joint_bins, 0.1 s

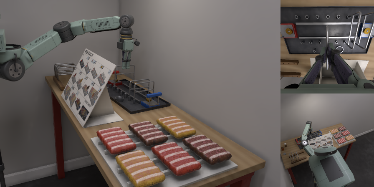R joints -33 115 89 68 66 101 -43, 814 -38 167, -1 0 -100, 11 -99 0, 4. Torso joints 612. Base. Camera 275 -1334 505, 42 84 -34, 90 -43 5

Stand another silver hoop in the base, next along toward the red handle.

137 125 132 119 131 126 128 0 128 128 128 128
